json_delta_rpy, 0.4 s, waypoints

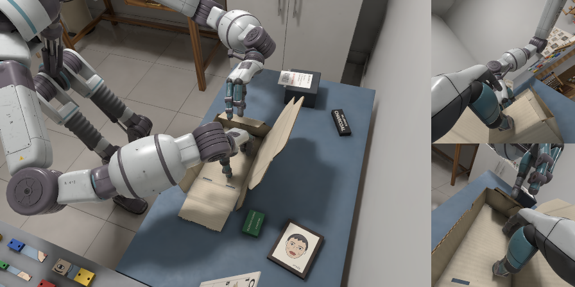R 723 -145 22, 8 0 -100, 15 99 1, 84, tips 19 5 153, 30 112 154, 6 105 154. L 686 -49 137, 12 -64 -76, 2 77 -64, 52, tips 21 -9 153, 21 -109 155, 9 -54 93. Base. Camera 973 -712 881, -31 55 -78, 91 40 -8

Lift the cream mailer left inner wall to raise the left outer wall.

{"right": {"position": {"x": -1.0, "y": -1.2, "z": -25.7}, "rotation": {"roll": 0.3, "pitch": 0.3, "yaw": -0.7}, "grip": 0.46, "thumb": {"thumb_x": 12.0, "thumb_y": 20.5, "thumb_z": 0.2}, "index": {"index_x": -0.1, "index_y": -18.8, "index_z": 0.8}, "middle": {"middle_x": 0.0, "middle_y": -0.6, "middle_z": 0.1}}, "left": {"position": {"x": 3.1, "y": -13.4, "z": -7.2}, "rotation": {"roll": -0.2, "pitch": 0.2, "yaw": 0.0}, "grip": 0.46, "thumb": {"thumb_x": 0.9, "thumb_y": 1.3, "thumb_z": 0.7}, "middle": {"middle_x": 0.0, "middle_y": 0.0, "middle_z": 0.1}}, "base": {"forward": 0.0, "left": -0.1, "turn_left": 0.0}}
